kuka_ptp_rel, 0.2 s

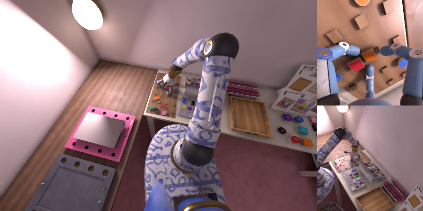R joints 19 45 23 103 0 31 -20, 545 50 11, 7 26 -96, 95 28 15, 46, tips 0 -31 133, 27 16 133, -27 15 133. Torso joints 474. Base. Camera 6 145 720, 49 -4 -87, -9 -100 0

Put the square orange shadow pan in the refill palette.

GRIP(36.2)
SET_thumb({thumb_x 0.0, thumb_y 4.0, thumb_z -0.1})
SET_index({index_x -5.2, index_y -3.2, index_z -0.1})
SET_middle({middle_x 4.8, middle_y -2.1, middle_z -0.3})
